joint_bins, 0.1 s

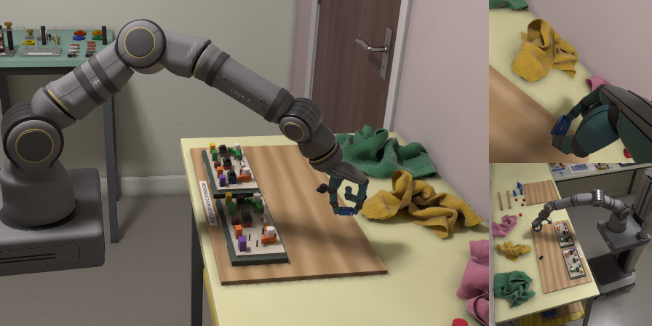R joints -8 47 -36 76 51 32 -35, 638 -135 77, 0 0 -100, 98 -19 0, 13, tips 12 22 104, 13 57 105, 6 38 53. Torso joints 508. Base. Camera 169 -1134 676, 23 88 -43, 97 -23 4

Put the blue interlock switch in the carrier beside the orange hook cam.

137 121 137 134 132 132 105 0 128 128 128 128 128 128 128 128 128 128 128 128 128
